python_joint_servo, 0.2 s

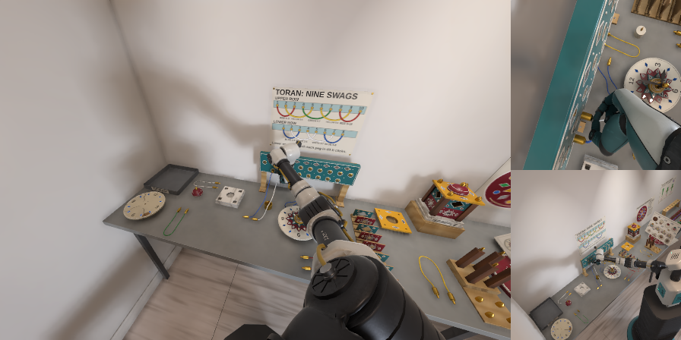R joints 32 49 61 33 -85 147, 481 -673 162, 75 -5 -66, -64 -29 -71, 0, tips 18 39 105, 20 49 106, 7 45 63, -10 42 56, -22 42 51. Torso joints 417. Base. Head -45 35. Camera 54 -65 718, 58 -58 -58, -71 -71 0
arm.servo_j([0.565, 0.849, 1.058, 0.582, -1.479, 2.565])
arm.gripper.move(0.000)
arm.move_thumb(0.018, 0.039, 0.105)
arm.move_index(0.020, 0.049, 0.106)
arm.move_middle(0.007, 0.045, 0.063)
arm.move_ring(-0.010, 0.042, 0.056)
arm.move_little(-0.022, 0.042, 0.051)
torso.move(0.417)
base.move(0.000, 0.000, 0.000)
head.move(-0.784, 0.610)

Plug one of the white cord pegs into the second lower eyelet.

arm.servo_j([0.599, 0.842, 1.015, 0.567, -1.472, 2.539])
arm.move_thumb(0.019, 0.049, 0.100)
arm.move_index(0.022, 0.039, 0.100)
arm.move_ring(-0.011, 0.043, 0.056)
